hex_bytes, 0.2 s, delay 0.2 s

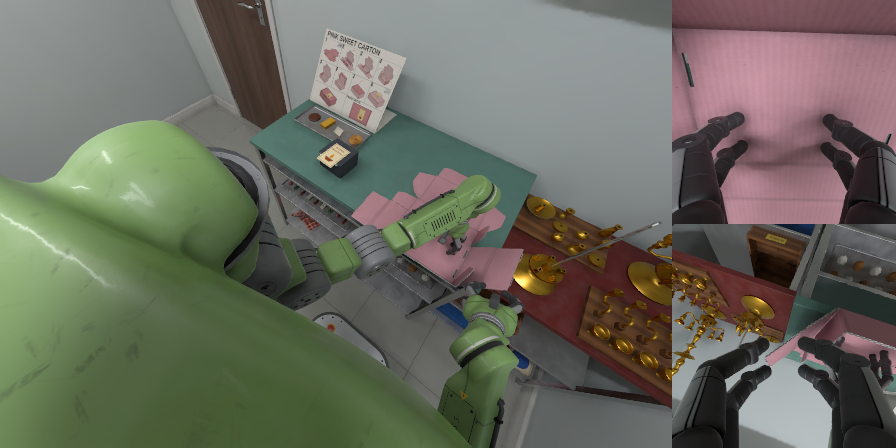R 391 580 121, 61 62 50, -78 35 51, 31, tips 18 -23 147, 18 23 147, -18 24 147, -18 -23 147. L 345 689 334, 1 100 1, -79 0 62, 87, tips 19 51 147, 18 -52 146, -18 -51 147, -18 53 146. Base. Camera 1506, 0 87 50, 100 0 0

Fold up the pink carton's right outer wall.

704A1C7D47689548938738008008008008008008008008008007F17FF7EF9C87158A17D27FCA7C80071D7E58009517C78009557D48006B47D4800800800
